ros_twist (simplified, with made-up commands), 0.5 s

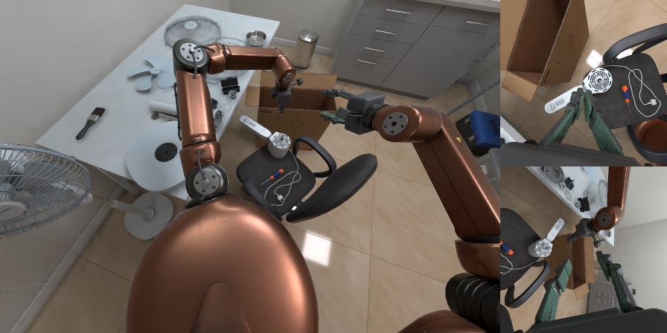R 575 343 1087, 10 82 -56, 8 55 83, 60. L 586 587 831, 22 12 -97, -34 -92 -19, 5. Camera 146 56 1518, 18 39 -90, 90 -43 0

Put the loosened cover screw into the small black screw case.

right_twist: {linear: {x: 0.000, y: 0.000, z: 0.000}, angular: {x: 0.00, y: 0.00, z: 0.00}}
right_gripper: {position: 0.060}
left_twist: {linear: {x: -0.114, y: 0.145, z: 0.064}, angular: {x: 0.05, y: -0.37, z: 1.13}}
left_gripper: {position: 0.000}
